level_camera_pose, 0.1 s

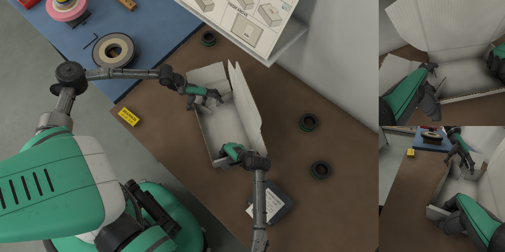R 6 1155 307, -35 91 -20, -27 11 96, 6, tips 16 34 124, 20 54 125, 4 55 125, -12 56 122, -28 56 109. L -71 1130 516, 8 86 -51, -90 -16 -41, 96, tips -5 -18 111, 30 -133 106, 3 -132 106, -12 -57 122, -31 -125 83. Base. Camera 1183, -10 92 37, 99 11 0
R502789327465591480473511596006t500500500i500500500m500500500r500500500l500500500 L482783379508586449410484459096t500500500i500500500m500500500r500500500l500500500 B500500500

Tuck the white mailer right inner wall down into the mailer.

R502789325469592478467511594001t500512496i500496498m500496498r500498499l500500501 L479783376511586450414483452096t500499500i496501501m502502501r500502500
